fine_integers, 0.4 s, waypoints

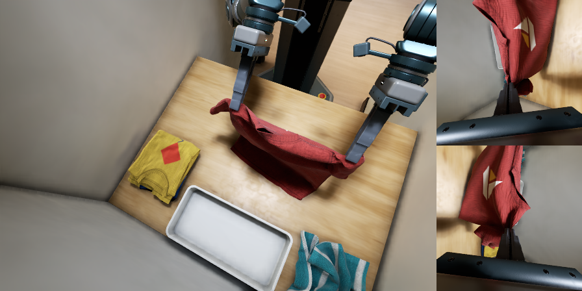R 531 -127 314, 72 -10 -69, 67 -13 73, 2. L 582 151 304, 71 -11 -70, -69 11 -72, 2. Camera 789 -23 812, -27 -21 -94, -31 94 -12
53099,-12702,31411,18687,15765,7107,236,58156,15064,30422,-16323,19018,-8022,231

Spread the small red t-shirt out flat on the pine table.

61000,-14305,38411,17871,15411,7660,120,66058,13461,37422,-16158,18815,-8253,13
